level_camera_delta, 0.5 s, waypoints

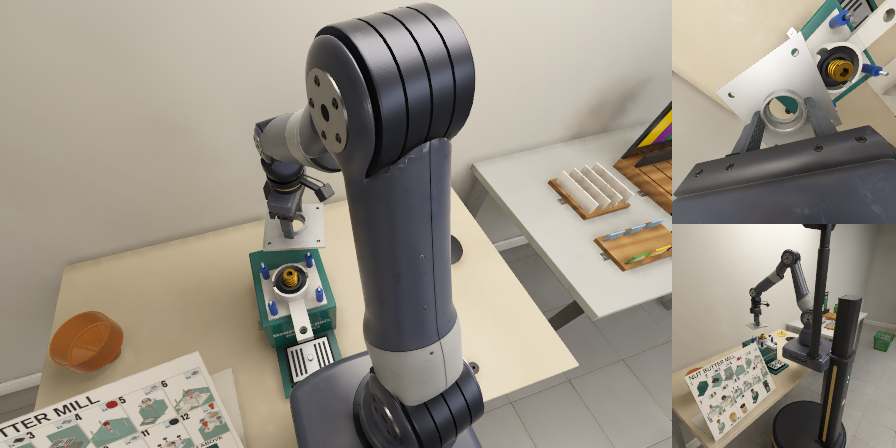R -93 572 443, 0 100 1, -20 1 -98, 57. Base. Head -17 53. Camera 850, 0 80 61, 100 0 0

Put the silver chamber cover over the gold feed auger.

R492514453499472500492 B500500500
